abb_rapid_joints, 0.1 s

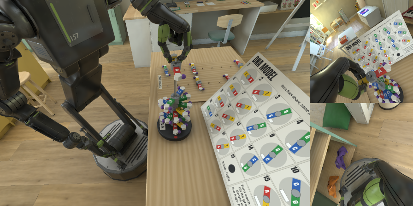R joints -34 18 -16 75 69 -20 39, 121 -144 545, 10 87 -48, 43 -47 -77, 96, tips 15 -12 123, 21 106 124, 4 106 125, -13 107 122, -28 104 102. L joints 111 14 -97 107 75 -98 124, 457 12 1102, 5 -9 -99, -85 -53 0, 11, tips 15 -36 123, 23 -61 125, 6 -62 124, -10 -43 56, -22 -42 51. Torso joints 461. Base. Camera 620 -331 1307, -41 57 -71, 85 52 -8
T_ROB_R: MoveAbsJ [-34.2,17.8,-16.2,75.2,68.8,-19.8,39.3], vmax, fine, tool0;
T_ROB_R: g_MoveTo 96.0;
T_ROB_R: Set_thumb [15.0,-12.1,123.1];
T_ROB_R: Set_index [21.1,105.7,124.2];
T_ROB_R: Set_middle [4.0,106.3,125.3];
T_ROB_R: Set_ring [-12.5,106.7,121.6];
T_ROB_R: Set_little [-28.1,104.4,102.2];
T_ROB_L: MoveAbsJ [110.8,14.4,-97.3,107.4,74.8,-98.2,124.2], vmax, fine, tool0;
T_ROB_L: g_MoveTo 10.8;
T_ROB_L: Set_thumb [15.4,-35.6,122.9];
T_ROB_L: Set_index [23.2,-61.3,124.7];
T_ROB_L: Set_middle [6.1,-61.6,124.1];
T_ROB_L: Set_ring [-10.5,-42.8,55.6];
T_ROB_L: Set_little [-22.0,-41.6,50.9];
Set_torso [460.9];
Set_base [0.0,0.0,0.0];

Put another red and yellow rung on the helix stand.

T_ROB_R: MoveAbsJ [-34.2,17.8,-16.1,75.2,68.7,-19.8,39.4], vmax, fine, tool0;
T_ROB_L: MoveAbsJ [107.4,14.6,-99.9,109.3,70.1,-95.9,125.9], vmax, fine, tool0;
T_ROB_L: g_MoveTo 0.0;
T_ROB_L: Set_thumb [16.5,-51.4,117.1];
T_ROB_L: Set_index [21.8,-51.5,121.5];
T_ROB_L: Set_middle [5.8,-54.2,121.0];
T_ROB_L: Set_ring [-10.7,-43.1,55.2];
T_ROB_L: Set_little [-21.6,-41.6,50.9];
Set_base [0.0,-0.1,0.0];
